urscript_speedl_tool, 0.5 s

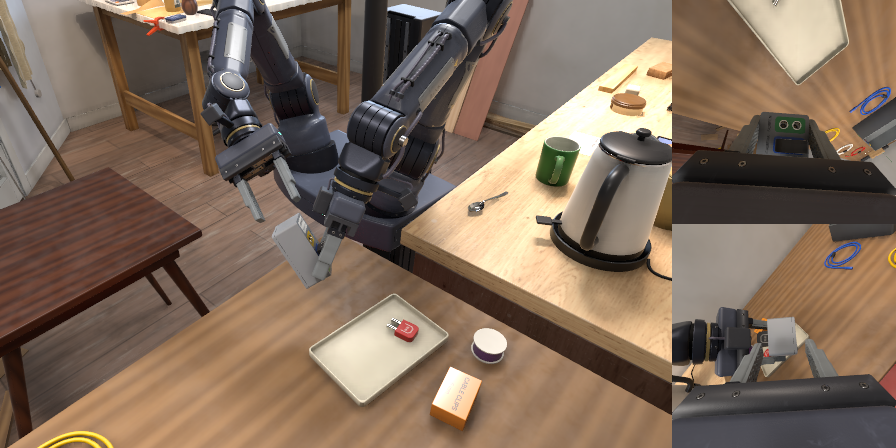R -94 434 637, 43 48 -76, -86 49 -17, 57. L -20 507 580, -37 87 -32, -1 -35 -94, 60. Camera 641, 0 60 80, 100 0 0

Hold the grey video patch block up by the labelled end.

speedl(in_tool([-0.002, -0.004, 0.099, 0.01, 0.00, 0.01]), a=5) # right
rq_move(124) # right
speedl(in_tool([0.000, 0.000, 0.000, 0.00, 0.00, 0.00]), a=5) # left
rq_move(139) # left
